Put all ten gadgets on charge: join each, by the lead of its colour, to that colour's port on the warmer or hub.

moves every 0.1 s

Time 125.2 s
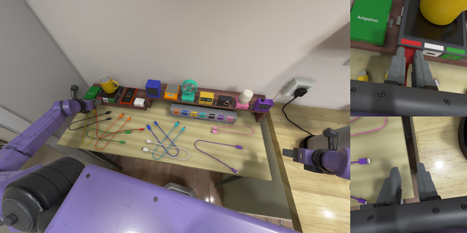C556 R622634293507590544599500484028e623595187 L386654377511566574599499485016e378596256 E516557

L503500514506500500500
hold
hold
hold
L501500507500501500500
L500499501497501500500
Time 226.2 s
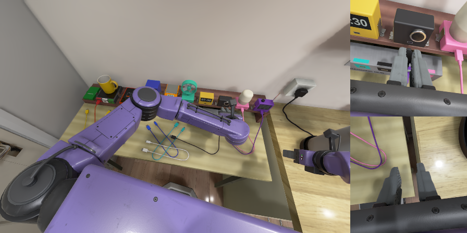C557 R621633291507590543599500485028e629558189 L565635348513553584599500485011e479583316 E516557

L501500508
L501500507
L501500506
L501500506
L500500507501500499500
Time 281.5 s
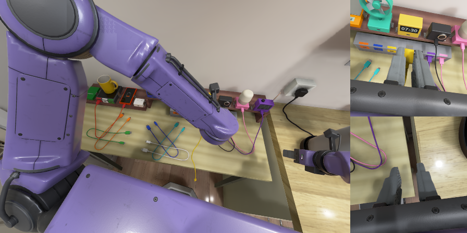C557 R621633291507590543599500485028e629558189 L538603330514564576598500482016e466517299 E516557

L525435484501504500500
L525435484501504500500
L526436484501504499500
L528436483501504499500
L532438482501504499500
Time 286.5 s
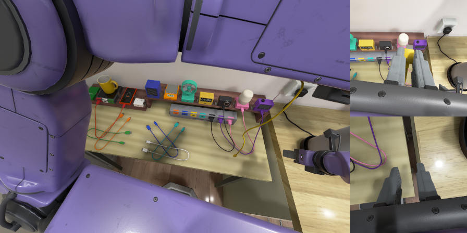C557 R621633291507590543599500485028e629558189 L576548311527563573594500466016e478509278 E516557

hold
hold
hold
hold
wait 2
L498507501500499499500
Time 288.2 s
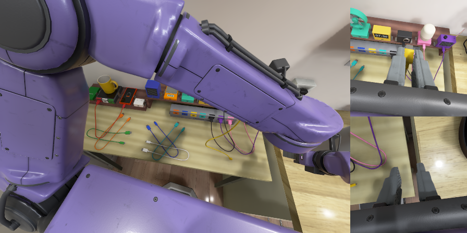C557 R621633291507590543599500485028e629558189 L558579318516563576598500480016e474511286 E516557

L465550516499496500500
L466551516499497500500
L468552516499497500500
L469552516
L471553515499499501500
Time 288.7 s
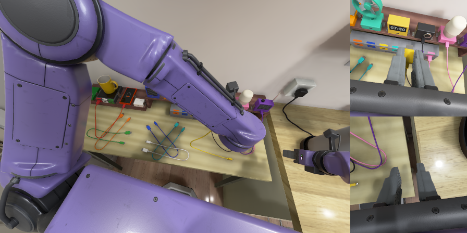C557 R621633291507590543599500485028e629558189 L545600325512563576599499484016e472515294 E516557

L473554515e505516516
L474555515e508518515
L475555515e510521516
L477555514e512524517
L479557514e515528517
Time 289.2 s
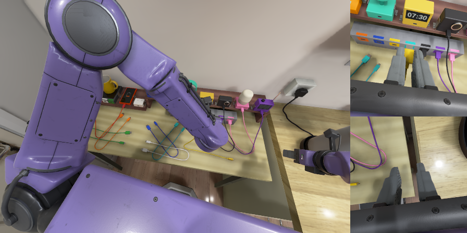C557 R621633291507590543599500485028e629558189 L534622331512564576599500485016e475523301 E516557

L481558513e518532516
L484558513e516536518
L486557513e510543523
L490551514e505542523
L493542514e503536518
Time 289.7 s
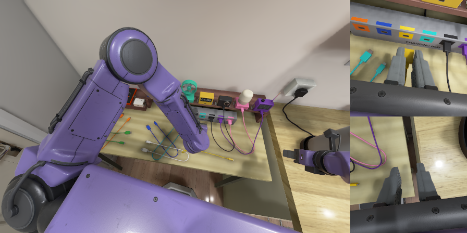C557 R621633291507590543599500485028e629558189 L528646337511564576599501485016e480538309 E516557

L496529514e502525511
L499519511e502517506
L501511508e500509504
Le500505502
hold
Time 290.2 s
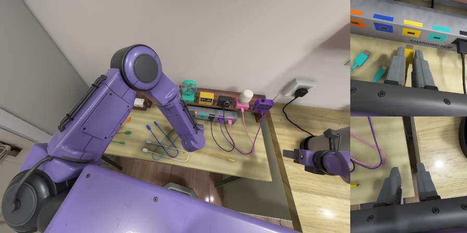C557 R621633291507590543599500485028e629558189 L527654341512564576599500485016e481546312 E516557

L500501501
hold
hold
hold
hold
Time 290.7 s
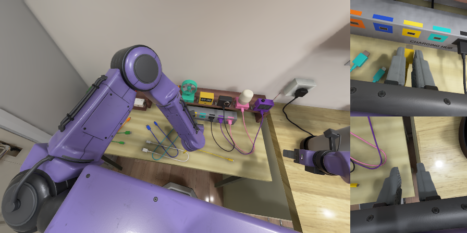C557 R621633291507590543599500485028e629558189 L527655341512564576599500485016e481546312 E516557

hold
hold
hold
hold
hold
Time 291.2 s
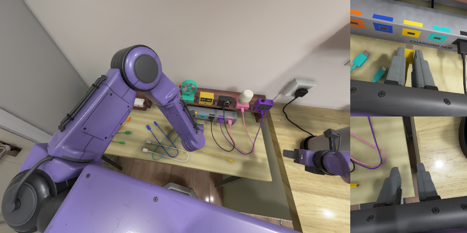C557 R621633291507590543599500485028e629558189 L527655341512564576599500485016e481546312 E516557

hold
hold
hold
hold
hold
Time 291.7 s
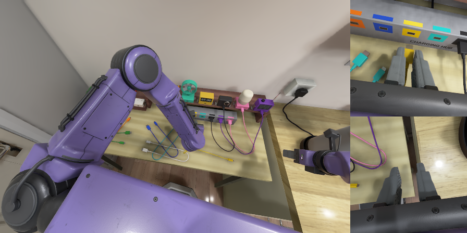C557 R621633291507590543599500485028e629558189 L527655341512564576599500485016e481546312 E516557

hold
hold
hold
hold
hold
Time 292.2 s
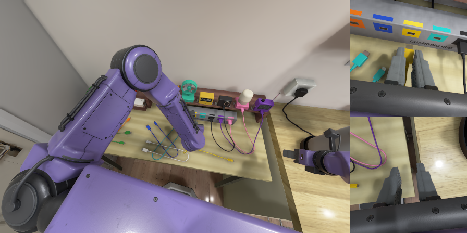C557 R621633291507590543599500485028e629558189 L527655341512564576599500485016e481546312 E516557

L500500504
L501500507
L501500510
L501500511
L501499511
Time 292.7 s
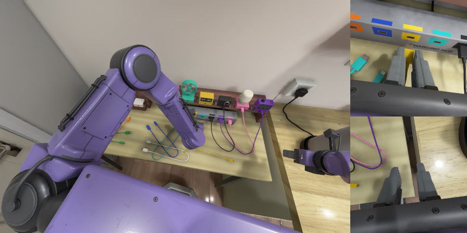C557 R621633291507590543599500485028e629558189 L528655344512564576599500485016e480547313 E516557

L501499509
L501500507
L501500507
L501500507
L501500508
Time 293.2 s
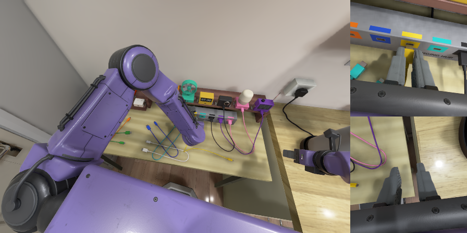C557 R621633291507590543599500485028e629558189 L528655347512564576599500485016e479547313 E516557

L501500510501500499500
L502500514502500499500
L502500518
L503500521
L503500521505500499500
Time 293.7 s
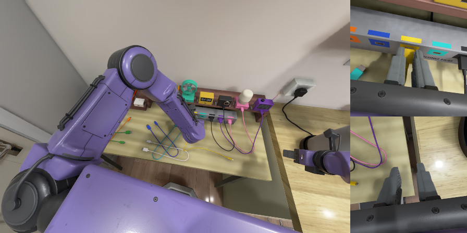C556 R621633292507590543599500485028e629558190 L529655351512564576599500484016e478548316 E516557

L502501518507500499500e510504496
hold
L502501517506499499500
hold
hold
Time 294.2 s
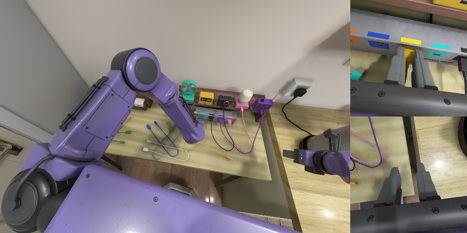C556 R621633292507590543599500485028e629558190 L529655351512562578599500484016e481549315 E516557

hold
hold
hold
hold
hold
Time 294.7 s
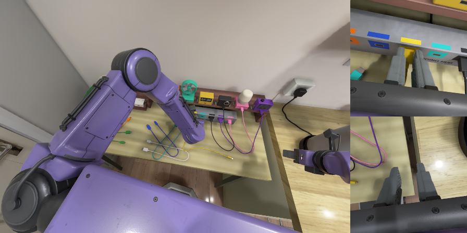C556 R621633292507590543599500485028e629558190 L529655351512561578599500485016e481549315 E516557

hold
hold
hold
hold
hold
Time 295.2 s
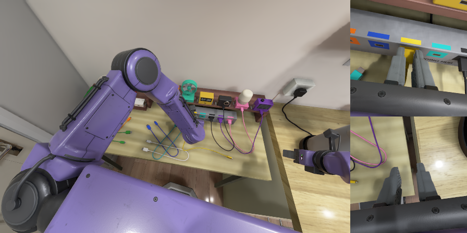C556 R621633292507590543599500485028e629558190 L529655351512561578599500485016e481549315 E516557

R498503505498503501500 L501500509500500500500
R494505506497507501500 L500499502497500500500
R488506507496512501500 L500499500496500500500
R483507506496516501500 L500499500497500500512
R479508504495519501500 L500500500499500500500
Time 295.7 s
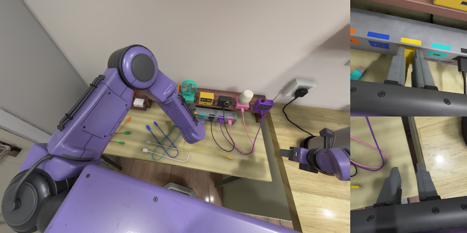C557 R618635292510591539597500474028e631560192 L528654349512565575599500485018e479547313 E516557

R477509503495522502500 L500498500
R476510504495524502500 L499492495
R475510505496525502500 L498484490
R474510505497525502500 L494478478499500500500
R473510504499525501500 L488476468497500500500
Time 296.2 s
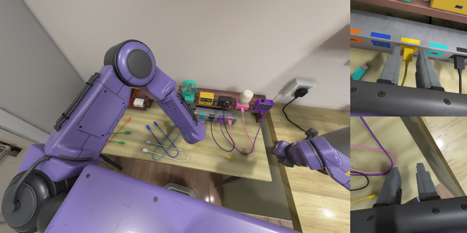C557 R608639293519594528583500444028e635570205 L528651347512565575599500484028e477544313 E516557

R473509503500525500500 L475479467491500502500
R472509503501524499500 L461482474484499503500e456469502
R472509504501524498500 L452487484479500504500
R472509504502524497500e496533540 L448490491476500504500
R472509504502525496500 L447492494475500504500
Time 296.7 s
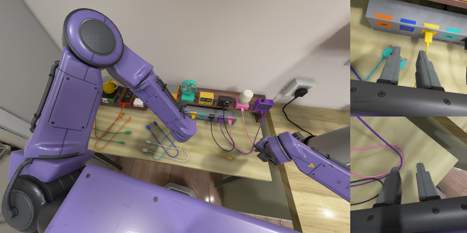C557 R597642295529593521559500419028e636581221 L513643337509579561599500484028e460532313 E516557

R472509503503525495500 L446492495475500504500
R473509503503524494500 L444491495475500504500
R473509502503524493500 L440490494476500504500
R473508502502523492500 L436489494478499503500
R473507502502523490500 L432488494481499502500
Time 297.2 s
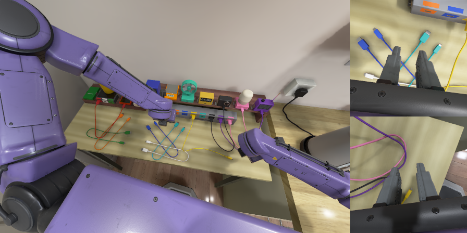C557 R586646296542590513528500404028e631592240 L490639335504595532599501485028e430526309 E516557

R473507502502522489500 L430488493485500502500
R474507502501522488500e471494560 L430488493489500502500e435498461
R474507502501522488500e468487560 L430487492491500502500e441499455
R476506502500521487500e465482557 L433488492492500501500e447500453
R481505502500517489500e468485546 L444490493494500501500e459501458
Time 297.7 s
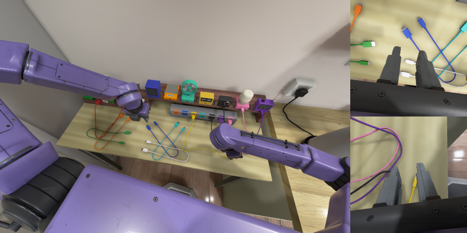C557 R576649297558581498497500400028e619590264 L462634332503599516599500485028e404525293 E516557

R485504502499513491500e474489533 L456493494496500501500
R489504501499510494500e479493523 L467495494496501501500e501481475
R491504501499508495500e481495519 L472495495497500501500e538455481
R492504501499508495500e482496517 L472494496e563442484
R492504501499508495500e482497515 L468492498501499501500e577442483
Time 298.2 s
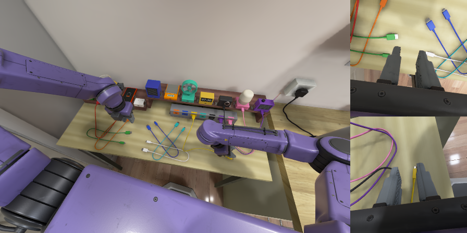C557 R571651297566574488482500402028e609586275 L447632329503599510599499484028e407515282 E516557

R492505501499508496500e483498514 L462490499503499500500e575455483
R491505500499508496520 L457490499505499500500e566467484
R492507500499508497500 L460491500506499500500e548480488
R494508500499507497500 L473494501e528490493
R497508500 Le513496497
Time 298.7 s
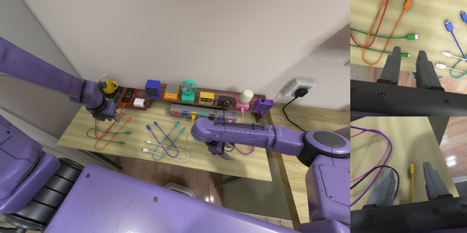C557 R567653298568570479470500404048e603586279 L432628329503599516599500485028e431502277 E516557

hold
hold
hold
hold
hold
hold
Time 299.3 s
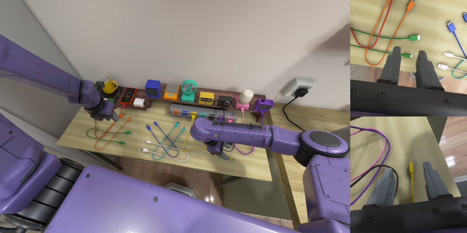C557 R567654298568570478469500405048e602587279 L431628329502599516599500485028e432502276 E516557

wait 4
L502500499
L507503497498503499500
L518509493495510498500
L533516487491520497500e486510518
L549522481488529495500e479516526
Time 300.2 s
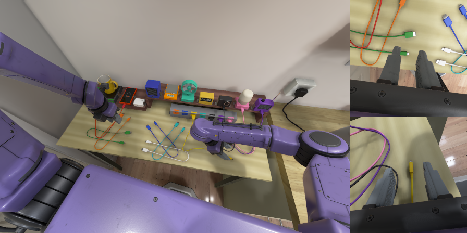C557 R567654298568570478469500405048e602587280 L436630327505599511597498476028e430503279 E516557

L561524476487537493500e473523532
L568522474488543492500e468530536
L571516476491547490500e463537537
L570507483496547490500e460543535
L566499494502544489500e459547530
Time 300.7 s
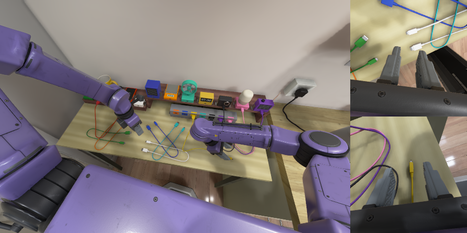C557 R567655298568570478469500405048e602587279 L463639317515598489566482428028e418515293 E516557

L559491507509539489500e459549524
L551484518514532489500e461548517
L541479527517524489500e465545511
L531478531518516491500e470539506
L521479530516510493500e476531502
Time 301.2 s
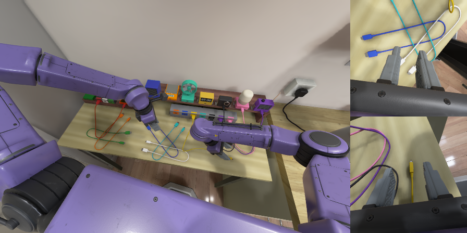C557 R567655298568570478469500405048e602587279 L483633324525597497526490404028e404533300 E516557

L513484524512505495500e484522501
L507490515e490513500
hold
hold
hold
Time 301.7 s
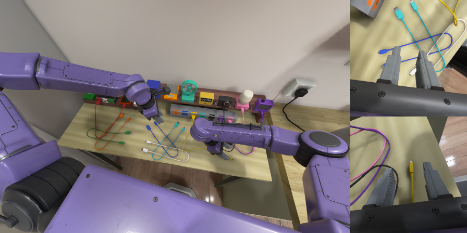C557 R567655298568570478469500405048e602587279 L486629330529596506522500402028e400539300 E516557

hold
R501500499501501503480e506498497 L508500496502501498500
R503500499502501506500e513501491 L519500492504503496500
R506500497504502511500e523502483 L533499486508505494500
R509500496505502515500e530504475 L546499482510507491500
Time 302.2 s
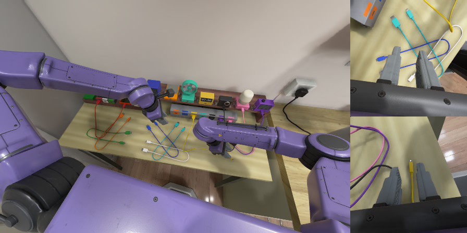C557 R568654297563575479468500405028e606587277 L493629328533594510518504402028e402538302 E516557

R511500495507503518500e537505466 L557499478512509489500
R512500494507503520500 L563499474513511487500
R512499495508503521500 L565499470515512486500
R512499494508503521500 L563499467516513485500e540514527
R512499495509503521500 L558499465517513486500e540523527
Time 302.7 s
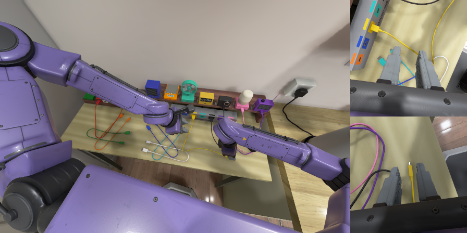C557 R572655295538591485464500407028e620591261 L517629317550584522505522403028e418537311 E516557

R512500495509503521500 L553499464518512487500
R511500495510503521500 L548499464520511487500
R511500495509503521500 L544499464521511488500
R510500495509503519500 L542498464521511488500
R508500496507503515520 L540499464520511489500
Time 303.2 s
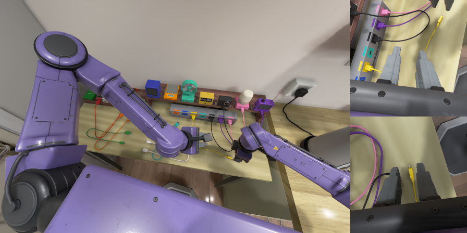C557 R577654293509600496460500408031e630593238 L536629303567567533495549413028e437546321 E516557

R506501497506502511500 L539499464520511489500
R504502498504501508500 L537500465519511489500
R502503499502501505500 L533500469517511490500
L527500474514509492500
R500502500 L519500480511507494500
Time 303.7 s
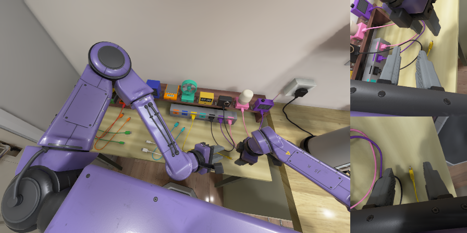C557 R578655293500600501458501409048e633592229 L550629291579548537491569428028e461552322 E516557

L513500487508505496500
L508500492505503497500
L505500496
hold
hold
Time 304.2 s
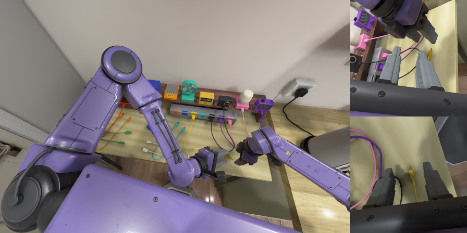C557 R578655293500600501458501409048e633592229 L553629288582544537491573433028e468553320 E516557

hold
hold
R499507500500500500473
R499514499500499500500
R499523499
R500526499
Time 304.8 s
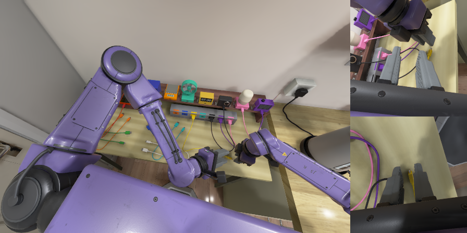C557 R578660292500600500459500409021e633593229 L553629288582544537491573432028e468553320 E516557

R500525500
R500520500
R500513500
R500508500
R500503500
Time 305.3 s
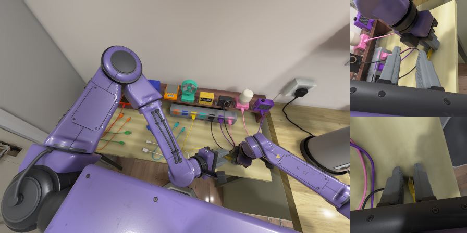C557 R578667292500600500459500409021e632596230 L553629288582544537491573432028e468553320 E516557

hold
hold
R500500500499500500479
hold
hold
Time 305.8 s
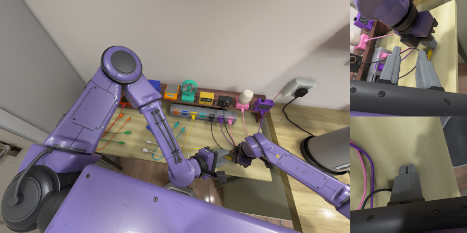C557 R578667292500600500459500409001e631596230 L553629288582544537491573432028e468553320 E516557

hold
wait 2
R500491500500499500500
R499483500499499500500
R498475501494497502500
R496474501488495505500
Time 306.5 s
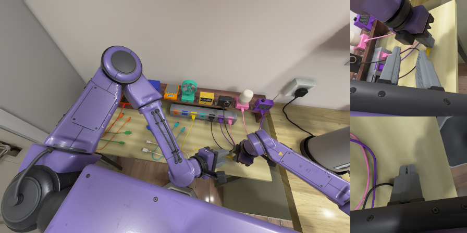C557 R578662293499600497461497408001e632594231 L553629288582544537491573433028e468553320 E516557

R495473502483493507500
R495474502481492508500
R494475502479492508500
R494476502479491507500
R493477502478491506500e489497535
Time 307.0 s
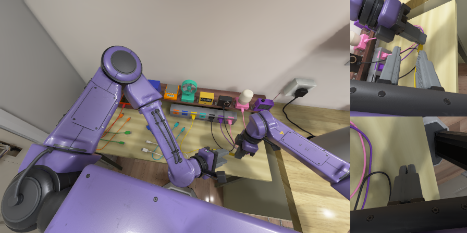C557 R576652293491595469473468409001e630592241 L553629288582544537491573432028e468553320 E516557

R493477502478491506500
R493477502477492506500
R494477503478492505500
R494480502481493504500
R495483502484494503500
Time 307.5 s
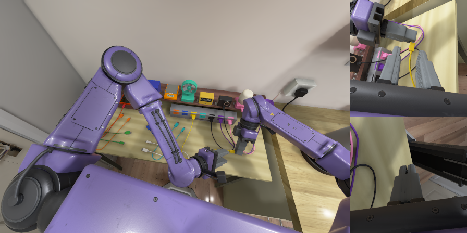C557 R573643294490580441486440421001e625589255 L553629288582544537491573432028e468553320 E516557

R496488501488495502500
R498491501491496501500
R499495500
R500497500497499500500
hold
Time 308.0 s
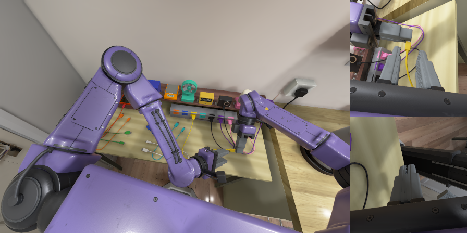C557 R572640294491574433490432427001e622586262 L553629288582544537491573432028e468553320 E516557

hold
hold
L506503502
L513507505
L521512509
L526515512
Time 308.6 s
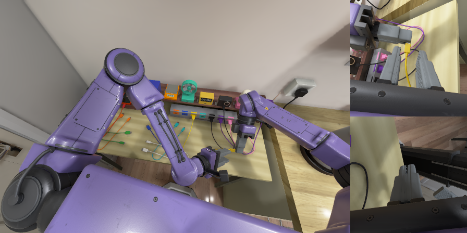C557 R572640295491573433490432427001e622585262 L557631289582544537491573433028e470555320 E516557

L525516514
L521515514
L515513511
L509510509
L505507506
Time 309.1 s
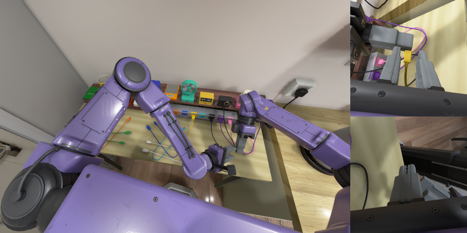C557 R572640294491573433490432427001e621585262 L565637294582544537491573432028e472561320 E516557

hold
hold
hold
L500500500500500501472
hold
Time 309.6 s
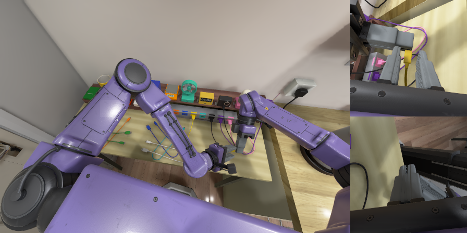C557 R572640295491573433490432427001e622585262 L565638295582544537491573432017e472561320 E516557

hold
hold
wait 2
R499500500500500500518
hold
hold
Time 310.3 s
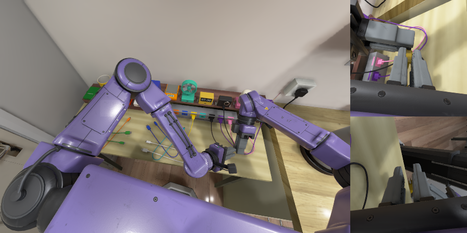C557 R572640295491573433490432427019e622585262 L565638295582544537491573432011e472561320 E516557

hold
L500500500
hold
R502498501
R504495504
R508490507
R511486511
R513483514e500479506
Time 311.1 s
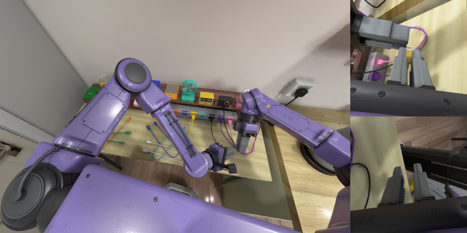C557 R574637296491573433490432427019e622583262 L565638295582544537491573432011e472561320 E516557

R513483514
R511486511
hold
R503496503
hold
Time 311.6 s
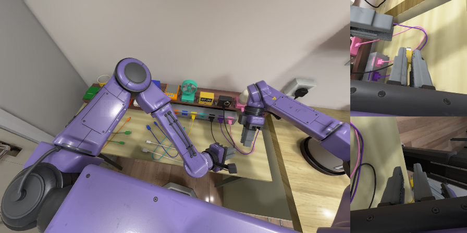C557 R578632300491573433490432427019e621577264 L565637295582544537491573432011e472561320 E516557

hold
hold
R502500500501497500509 L499500503499498500500
R504500499502494499500 L498499505498496500500
R508500499503489498500 L498499505497495500500
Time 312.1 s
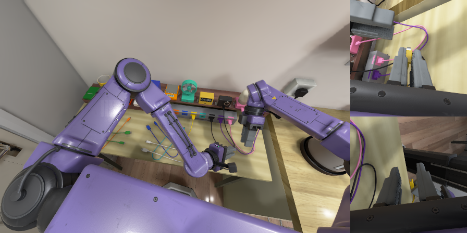C557 R579632301494574433493433426028e621576265 L565637296581545538492572431011e472561320 E516557

R510500498505485497500 L498499503498497500500
R513500498506481497500
R513500498507480497500
R510500498505485498500
R506500499
